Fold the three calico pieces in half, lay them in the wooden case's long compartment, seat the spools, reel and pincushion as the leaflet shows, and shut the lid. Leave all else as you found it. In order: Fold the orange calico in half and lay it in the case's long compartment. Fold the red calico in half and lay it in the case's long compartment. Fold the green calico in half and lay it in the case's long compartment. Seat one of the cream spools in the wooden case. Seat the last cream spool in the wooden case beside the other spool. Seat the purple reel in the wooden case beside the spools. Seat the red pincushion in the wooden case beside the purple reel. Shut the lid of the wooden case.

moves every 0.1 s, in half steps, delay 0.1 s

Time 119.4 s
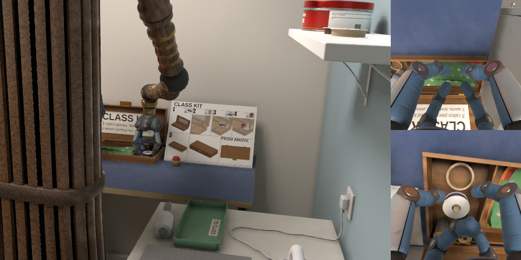C515 R445659748500600500432500573064t500460679i552500679m500543679r526500613e480559653 L380626724502599514420510441034t500527679i527500679m500473679r473500679e294567654

R508452479500496500500
R512450462500494500500
R525454448500490500500
R538464440498486501500
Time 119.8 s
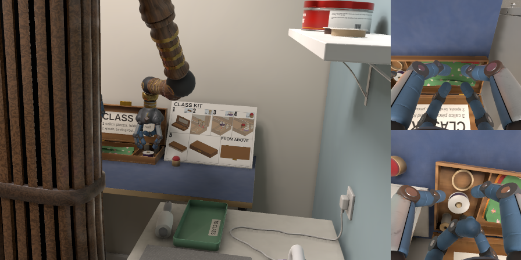C515 R448649741500600501428499570064t500460679i552500679m500543679r526500613e487563644 L380626724502599513420510441034t500527679i527500679m500473679r473500679e294567654

R557476443497484499500
R571486451497482499500
R583496459497478499500
R590502467497478499500e543502463
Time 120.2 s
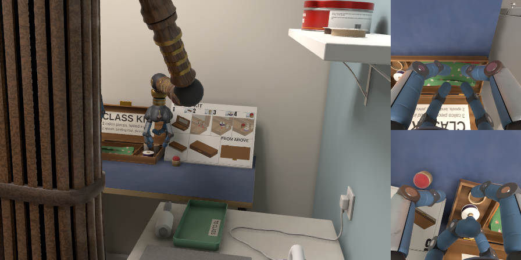C515 R463645730500600501419499559064t500460679i552500679m500543679r526500613e495568630 L380626724502599514420510441034t500527679i527500679m500473679r473500679e294567654

R585502470498482501500e540498469
R572502476500484500500
R550502482499488498500
R531500486499494498500
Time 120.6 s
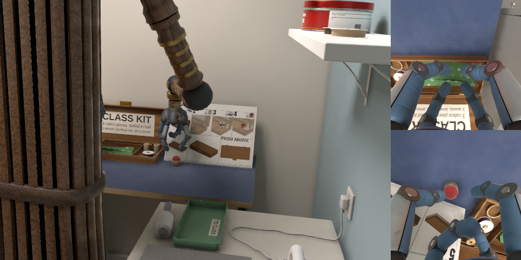C515 R478646725500600501412499548064t500460679i552500679m500543679r526500613e501569623 L381626724502599514420510441034t500527679i527500679m500473679r473500679e294568654

R515498493
hold
hold
hold
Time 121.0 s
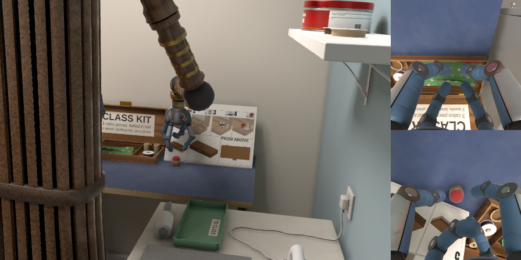C515 R480646725500600500412500548064t500460679i552500679m500543679r526500613e502569622 L380626724502599514420510441034t500527679i527500679m500473679r473500679e294568654

R501508497
R501518497500498500500
R499528498
R497536499500500500500
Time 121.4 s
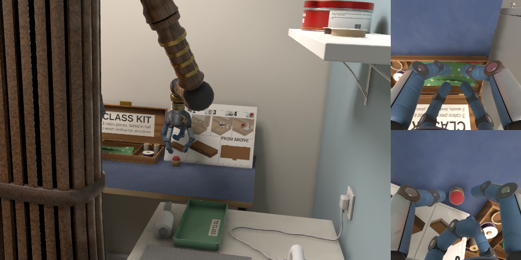C515 R480651725500600500412500547064t500460679i552500679m500543679r526500613e501569622 L380626724502599514420510441034t500527679i527500679m500473679r473500679e294568654

R498544497
R499544498
R499536498
R499526498
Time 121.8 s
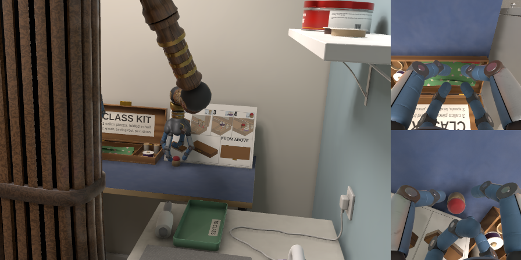C515 R480660725500600500412500547064t500460679i552500679m500543679r526500613e499569624 L380626724502599514420510441034t500527679i527500679m500473679r473500679e294568654

R499516498
R501510497
R501504497
hold
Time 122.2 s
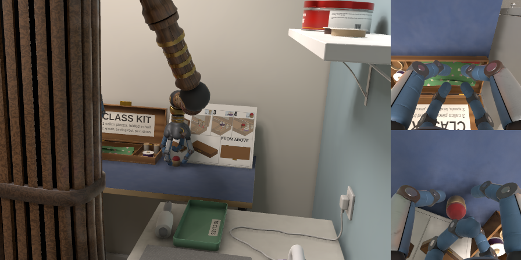C515 R480663725500600500412500547064t500460679i552500679m500543679r526500613e498570624 L380626724502599514420510441034t500527679i527500679m500473679r473500679e294568654

hold
Rt500511501i517500502m500493501
hold
Rt500513500i516500501m500493501
Ri513500499m500492500
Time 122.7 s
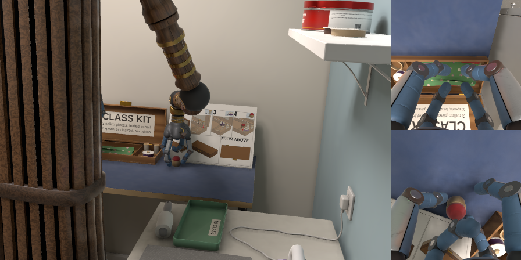C515 R480663725500600500412500547049t500469680i566500680m500538680r526500613e498570624 L380626724502599514420510441034t500527679i527500679m500473679r473500679e294568654

Ri512500498m500491499
Rm500490499
Rm500491498
Rt500502499i502500500m500489497
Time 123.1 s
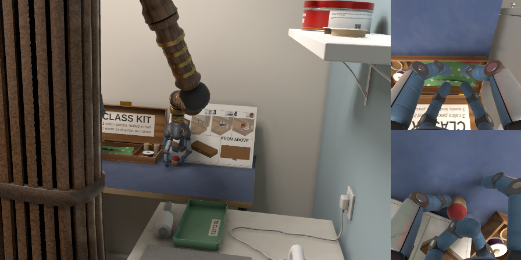C515 R480663725500600500412500547037t500474680i578500679m500530681r526500613e498570624 L380626724502599514420510441034t500527679i527500679m500473679r473500679e294568654

Rt500504498m499487496
Rt500506497m499486495
Rt500508496m499485493
Rt500510495
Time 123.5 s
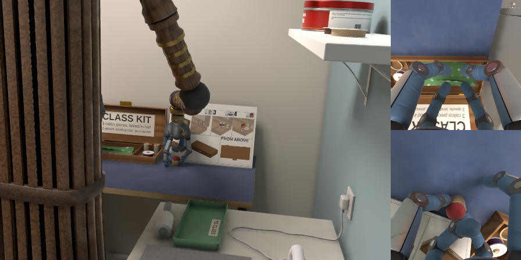C515 R480663725500600500412500547035t500473680i580500679m500527681r526500613e498570624 L380626724502599514420510441034t500527679i527500679m500473679r473500679e294568654

Rt500513494m500486493
R499490498
R499478498
R497462499e512492504
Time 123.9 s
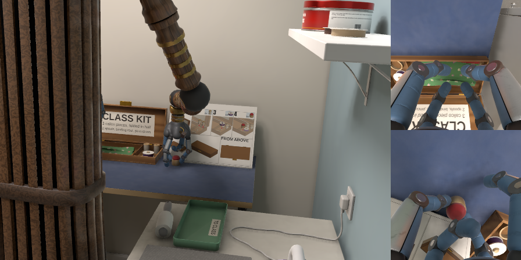C515 R480661725500600500412500547034t500474679i580500679m500528681r526500613e499570624 L380626724502599514420510441034t500527679i527500679m500473679r473500679e294568654

R492452498
R476450503
R456458508498502501500
R431472513
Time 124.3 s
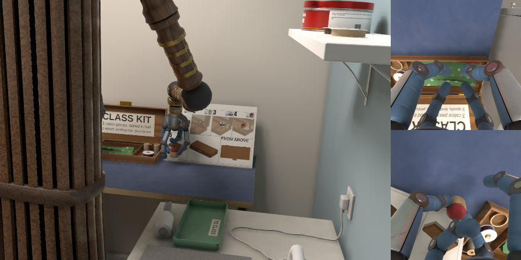C515 R475651726500600500412500548034t500474679i580500679m500528681r526500613e499569625 L381626724502599514420510441034t500527679i527500679m500473679r473500679e294567654

R413486518500502500500
R404496518500504500500
R404502518
R416512515500502500500e469488546
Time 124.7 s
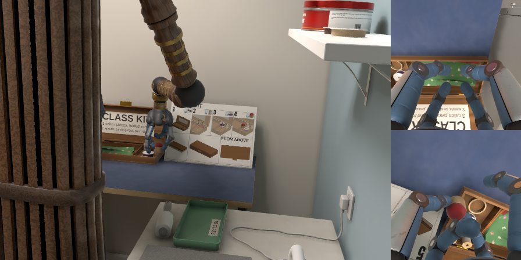C515 R454649730500600499413500549034t500474679i580500679m500528681r526500613e492568634 L380626724502599514420510441034t500527679i527500679m500473679r473500679e294567655

R433518512
R457522510
R475522505
R489518502
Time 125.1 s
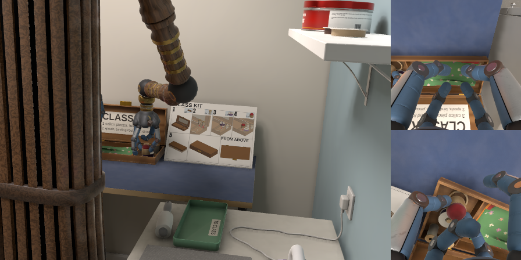C515 R443654733500600499413501550034t500475679i580500679m500528681r526500613e487566640 L380626724502599514420510441034t500527679i527500679m500473679r473500679e294568655

R497510499
R501504497
hold
hold
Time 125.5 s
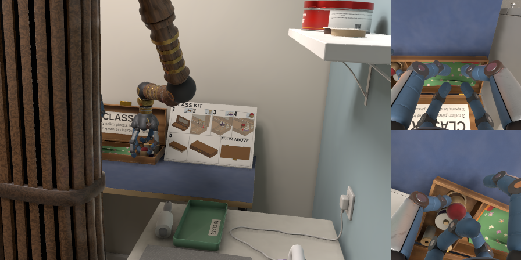C515 R442656733500600499413500550034t500475679i580500679m500528681r526500613e486566640 L380626724502599514420510441034t500527679i527500679m500473679r473500679e294568654

hold
R503500498
R503502498503502501500
R502506496
R502508496
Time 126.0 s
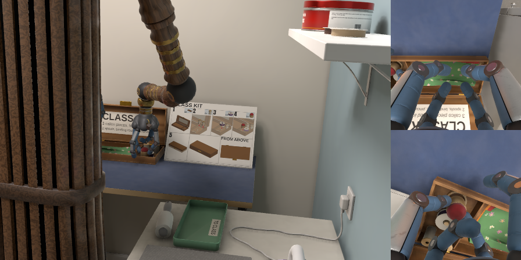C515 R443657733500600500414500551034t500475679i580500679m500528681r526500613e486567639 L380626724502599514420510441034t500527679i527500679m500473679r473500679e294568654

R503510498
R502514499
R502514499
R501508497
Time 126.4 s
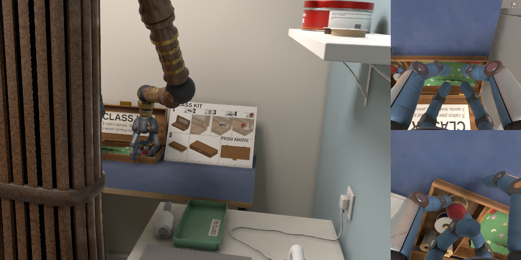C515 R443660733500600500414500551034t500475679i580500679m500528681r526500613e485567640 L380626724502599514420510441034t500527679i527500679m500473679r473500679e294568654

R501502497
hold
hold
Rt500490500m500504500
Rt500490498m500506500
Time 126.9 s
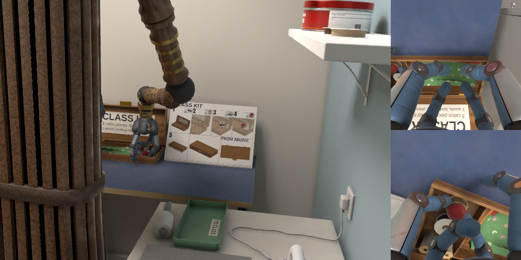C515 R443661733500600500414500551036t500473679i580500679m500528681r526500613e485567640 L380626724502599514420510441034t500527679i527500679m500473679r473500679e294568654

Rt500491497m500508500
Rt500495499m500504500
Rt500500501m500500499
Rt500503502m500498499
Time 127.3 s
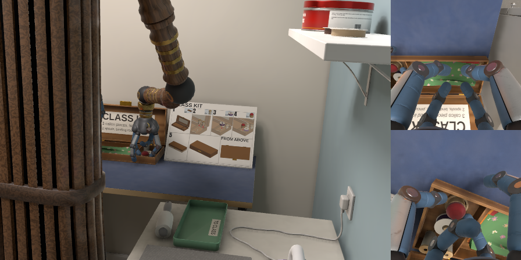C515 R443661733500600500414500551051t500464677i580500679m500534680r526500613e485567640 L380626724502599514420510441034t500527679i527500679m500473679r473500679e294568654

hold
Rm500499499
hold
hold
R501492497 L501494497t500506500i506500500m500494500r494500500
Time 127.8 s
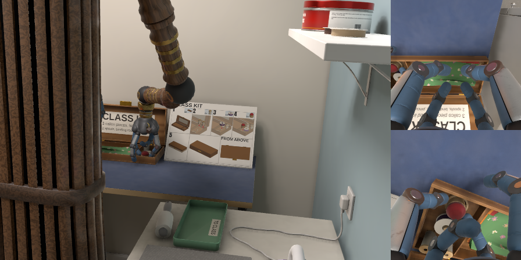C515 R443661733500600500414500551046t500467679i580500679m500532679r526500613e485567640 L380626724502599514420510441034t500527679i527500679m500473679r473500679e294568654

R501484497 L501486497
R502472496 L502478499m500495500r495500500
R503464493 L505472504
R508460486 L510466517504500500500
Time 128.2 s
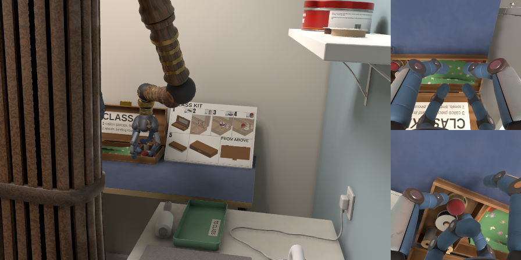C515 R443655733500600501414499551046t500467679i580500679m500532679r526500613e486567638 L381621725502599514420510441046t500533679i533500679m500467679r467500679e295567656

R512462477 L519462531507500500500
R519466465e520508472 L528462546509500499500
R523474456 L536462560512500497500
R527478451 L539464570515500498500
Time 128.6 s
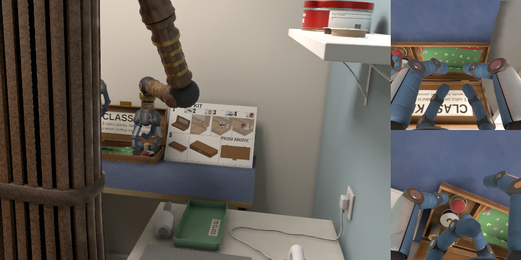C515 R448647725500600501414499551046t500467679i580500679m500532679r526500613e490570630 L387612738503598521420515442046t500533679i533500679m500467679r467500679e299565664

R526480447 L542464573515500498500e529474564
R529478448 L541464576515500498500e527470565
R529480448 L542464577515500498500e529470560
R529480443 L542466578515500498500e532470558
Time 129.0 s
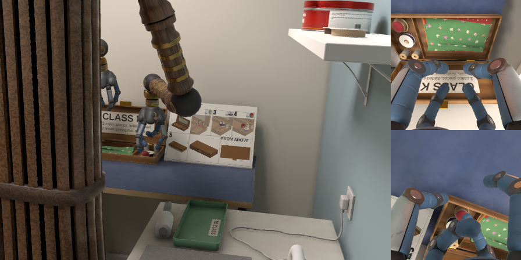C515 R453643715499600501414499551046t500467679i580500679m500532679r526500613e491575616 L396606753504595530420521443046t500533679i533500679m500467679r467500679e306559678

R532480441 L541470576514500496500e533468555
R532482444e480518444 L537478566511500498500
R529484448 L532484558
R527486449e511504461 L530488554504500500500
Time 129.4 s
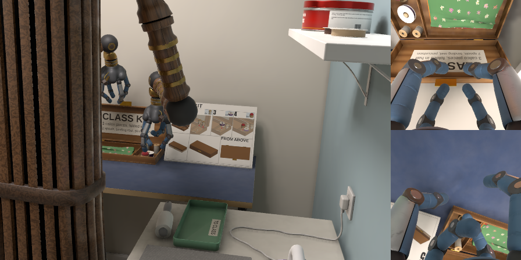C515 R460639703499600502414498551046t500467679i580500679m500532679r526500613e487580602 L404601769504593535421525444046t500533679i533500679m500467679r467500679e314552690

R531486446e555488467 L531490556503500498500
R535486446e562482467 L530492554
R528490457 L525494541
R517494471 L514496524
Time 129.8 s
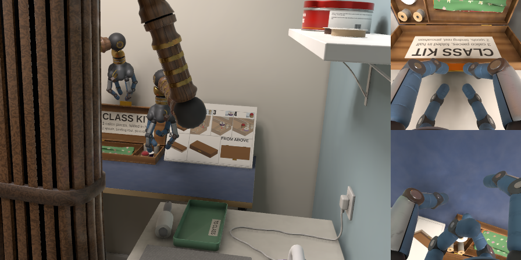C515 R466636693500600502414499551046t500467679i580500679m500532679r526500613e497578593 L411599781505593536421525445046t500533679i533500679m500467679r467500679e321546697

R507496484 L502498511
L497498502
hold
hold
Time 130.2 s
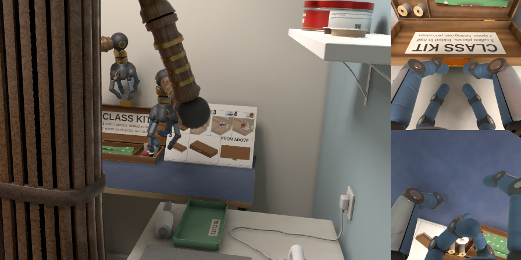C515 R467636691500600501414499551046t500467679i580500679m500532679r526500613e498577592 L412599782505593537421526445046t500533679i533500679m500467679r467500679e322545698

hold
hold
L499502498t500494500i494500500m500506500r506500500
L498506497t500489500i489500500m500511500r511500500
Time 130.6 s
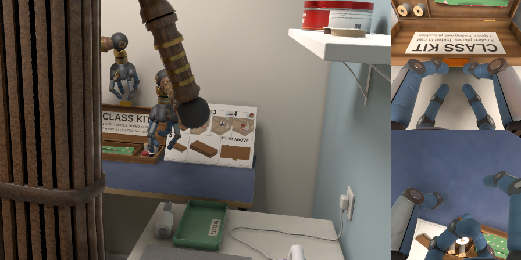C515 R467636691500600500414499551046t500467679i580500679m500532679r526500613e498577592 L412599782505593537421526445044t500532679i532500679m500468679r468500679e322545698

L498514497t500493497i490500496m500510496r510500496
L500518496t500499500i499500500m500502500r502500500
L499522494t500498501i497500501m500503501r503500501
L499526491502502499500t500491497i487500495m500513495r513500495
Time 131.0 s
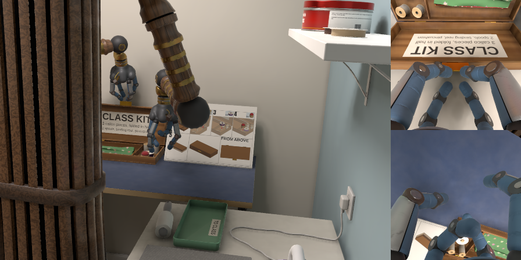C515 R467636691500600500414500551046t500467679i580500679m500532679r526500613e498577592 L411604782505593537421526445030t500525679i525500678m500475679r475500679e322547697

L497524488t500499500i499500500m500501500r501500500
L497518483503500501500t500497499i496500498m500504498r504500498
L494510471506500499500t500491496i488500494m500512494r512500494
L493508453508500498500t500493497i491500496m501509496r509501496e478526471
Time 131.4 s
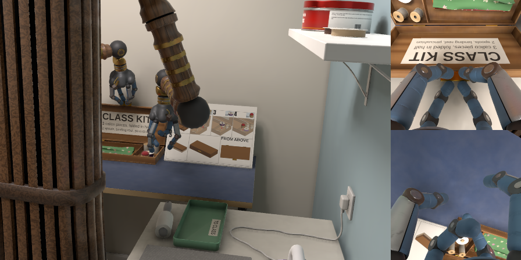C515 R467636692500600500414499551046t500467679i580500679m500532679r526500613e498577592 L411608778506592539421528446015t500518676i517501676m499483676r483499676e320551692

L491508438511500498500t500496498i492499496m501508496r508501496e474532460
L487512428512500500500t500508504i508497504m502492504r492502504e473540447
L486518422513498499500t500509505i509497505m502490505r490502505e473546435
L487524419513498499500t500509505i511497505m503489505r489503505e473546428
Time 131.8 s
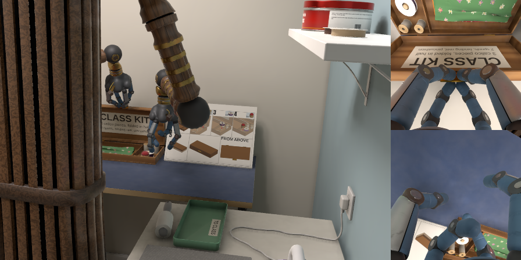C515 R467636691500600500414499551046t500467679i580500679m500532679r526500613e498577592 L409610763507588547421534449021t500521678i520500678m500480678r480500678e313560680

L488528418513500499500t500502502i503500502m501496502r496501502e475542424
L489534420513500499500t500499500i499501500m500501500r501500500e474536425
L490540425515500498500t500498498e475530431
L491546431515500498500t500498499m499502499r502499499e473522439
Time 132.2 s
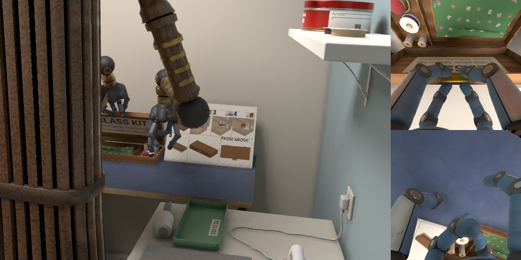C515 R467636691500600500414499551046t500467679i580500679m500532679r526500613e498577592 L406618747509582557422541453026t500523680i523500680m500477680r477500680e306569662

L491552435513500499500i499500499
L491558438513500499500
L490564445513500499500
L492568451513498499500
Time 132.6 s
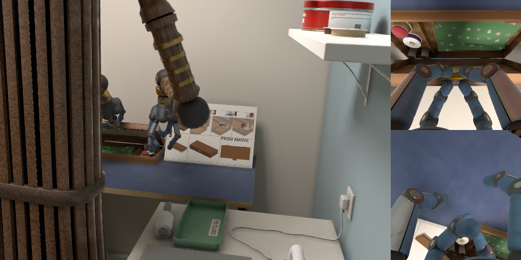C515 R467636691500600500414499551046t500467679i580500679m500532679r526500613e498577592 L405631734510574566422547459024t500522679i522500679m500478679r478500679e300571652

L493570457511498498500
L493572462511500498500t500500499
L494568471513500499500
L497562479511500498500
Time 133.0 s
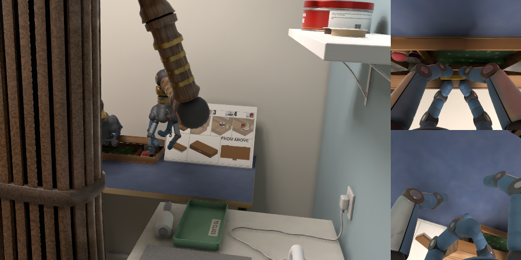C515 R467636691500600500414500551046t500467679i580500679m500532679r526500613e498577592 L403646726510567573423552463024t500522679i522500679m500478679r478500679e299572648

L498552485508500498500
L497544488506500499500
L498534489504502500500t500499500
L498526489504500500500i499499500
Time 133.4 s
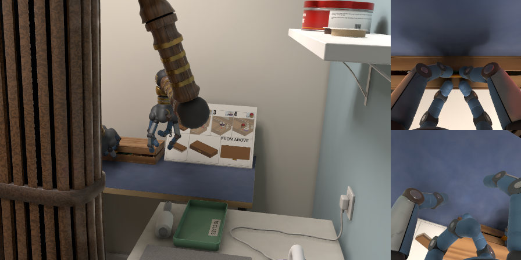C515 R467636691500600500414500551046t500467679i580500679m500532679r526500613e498577592 L403657723511563577424555466024t500522679i522501679m500478679r478500679e301574646

L497518483
L496510477503500501500
L496504474
L497502472e495502491
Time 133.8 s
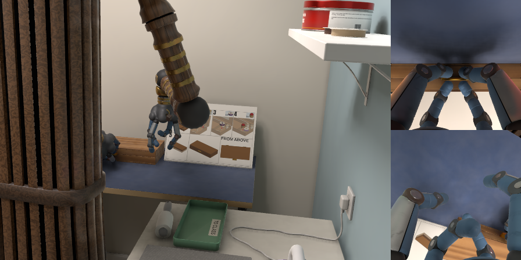C515 R467636691500600500414499551046t500467679i580500679m500532679r526500613e498577592 L403659719511561578424556468024t500521679i521500679m499478679r478499679e302574645

L496502477e495502491
L495500484e497500495
hold
hold
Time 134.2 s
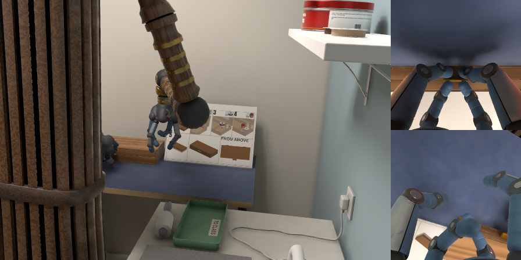C515 R467636691500600500414500551046t500467679i580500679m500532679r526500613e498577592 L402660716511561578424556467024t500521679i521500679m500478679r478500679e301574643

hold
hold
L499490494497500499500t500503500i503500500m500498500r498500500
L498480489493500500500t500509500i509500500m500492500r492500500
L499468487488500503500t500514500i514500500m500487500r486500500
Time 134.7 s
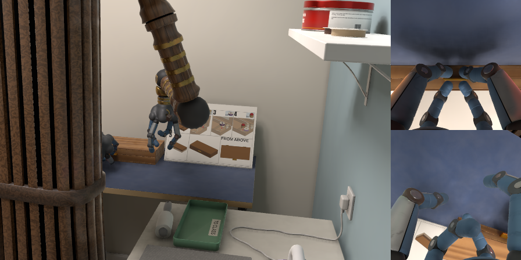C515 R467636691500600500414499551046t500467679i580500679m500532679r526500613e498577592 L402658715511563577424555466029t500525679i524500679m500476679r476500679e299574644

L499454482483500503500t500517500i517500500m500483500r483500500
L497442476479500503500t500517500i519500500m500481500r481500500
L495436475476500503500t500517500i519500500m500481500r481500500
L496440477478500502500t500517500i519500500m500481500r481500500
